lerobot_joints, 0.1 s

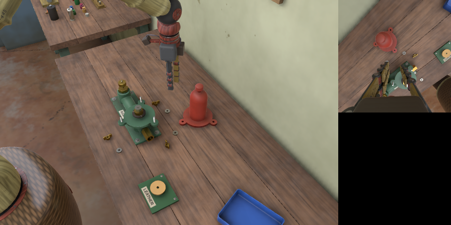R joints 4 27 25 77 0 50 55, 689 -47 225, 1 -1 -100, -86 -51 -1, 35. Torso joints 356. Camera 100 -603 902, 49 48 -72, 67 -74 -3
{"j1.pos": 4.1, "j2.pos": 27.0, "j3.pos": 24.7, "j4.pos": 77.1, "j5.pos": -0.3, "j6.pos": 50.3, "j7.pos": 55.2, "grip.pos": 26, "t1.pos": 355.5}

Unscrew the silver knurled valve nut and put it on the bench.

{"j1.pos": 2.0, "j2.pos": 22.6, "j3.pos": 27.4, "j4.pos": 82.8, "j5.pos": -0.2, "j6.pos": 46.8, "j7.pos": 79.8, "grip.pos": 26, "t1.pos": 355.5}
